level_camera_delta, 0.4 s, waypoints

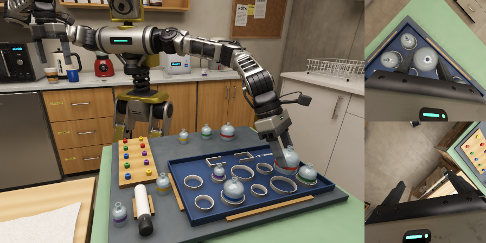R -459 78 757, 0 100 0, 94 0 -33, 110. L 278 293 458, 36 87 -34, -68 0 -73, 57. Base. Camera 1207, 0 38 92, 100 0 0

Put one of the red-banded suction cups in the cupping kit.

R500500500 L501534490499501499490 B500500500
